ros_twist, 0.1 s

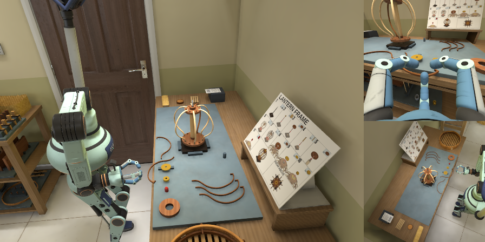R 275 -243 76, 97 25 0, 22 -84 -50, 25, tips 0 -21 133, 17 11 132, -18 10 132. Base. Camera 430 -1101 851, 5 85 -52, 100 -8 -5

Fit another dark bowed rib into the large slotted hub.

twist: {linear: {x: 0.010, y: -0.002, z: -0.090}, angular: {x: 0.00, y: 0.00, z: 0.00}}
gripper: {position: 0.025}
thumb: {thumb_x: 0.000, thumb_y: 0.000, thumb_z: 0.000}
index: {index_x: 0.000, index_y: 0.000, index_z: 0.000}
middle: {middle_x: 0.000, middle_y: 0.000, middle_z: 0.000}
cmd_vel: {linear: {x: 0.000, y: 0.000}, angular: {z: 0.00}}
